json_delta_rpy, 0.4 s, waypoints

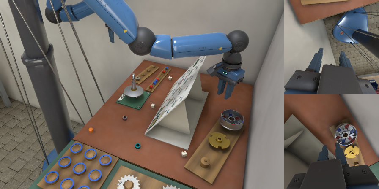R 628 -354 155, 6 0 -100, 44 -90 2, 24. L 250 180 175, 2 0 -100, -86 -50 -1, 49. Base. Camera 170 -993 704, 15 77 -62, 98 -18 1

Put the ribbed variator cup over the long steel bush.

{"right": {"position": {"x": 9.6, "y": -14.0, "z": -28.0}, "rotation": {"roll": -0.1, "pitch": 2.8, "yaw": 3.4}}, "left": {"position": {"x": 0.7, "y": 0.1, "z": 0.3}, "rotation": {"roll": 0.1, "pitch": -0.2, "yaw": 0.0}, "grip": 0.53}, "base": {"forward": -0.4, "left": 0.3, "turn_left": 0.0}}
